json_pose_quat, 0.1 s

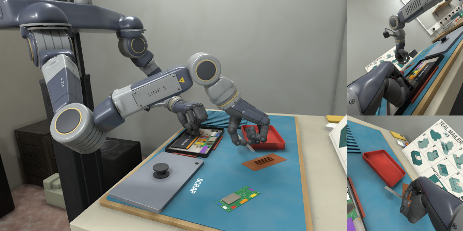R 617 -133 883, 1 1 -100, 86 50 2, 0, tips 18 37 106, 19 53 108, 7 43 70, -10 41 62, -21 40 56. L 448 -26 865, 55 -32 -77, -63 45 -64, 0, tips 20 -44 80, 17 -48 125, 6 -44 75, -10 -40 66, -22 -39 60. Base. Camera 683 -716 1140, -40 87 -28, 91 40 -5
{"right": {"position": [0.617, -0.133, 0.883], "rotation": [0.002, 0.497, 0.867, 0.008], "gripper": 0.000, "thumb": [0.018, 0.037, 0.106], "index": [0.019, 0.053, 0.108], "middle": [0.007, 0.043, 0.070], "ring": [-0.010, 0.041, 0.062], "little": [-0.021, 0.040, 0.056]}, "left": {"position": [0.448, -0.026, 0.865], "rotation": [0.179, -0.440, 0.831, -0.288], "gripper": 0.000, "thumb": [0.020, -0.044, 0.080], "index": [0.017, -0.048, 0.125], "middle": [0.006, -0.044, 0.075], "ring": [-0.010, -0.040, 0.066], "little": [-0.022, -0.039, 0.060]}, "base": [0.000, 0.000, 0.000]}

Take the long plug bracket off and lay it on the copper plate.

{"right": {"position": [0.660, -0.151, 0.881], "rotation": [0.005, 0.424, 0.906, 0.013], "thumb": [0.018, 0.040, 0.104], "index": [0.019, 0.050, 0.106], "middle": [0.007, 0.043, 0.069]}, "left": {"position": [0.450, -0.025, 0.848], "rotation": [0.176, -0.444, 0.834, -0.277], "index": [0.021, -0.028, 0.114], "ring": [-0.010, -0.041, 0.067]}}
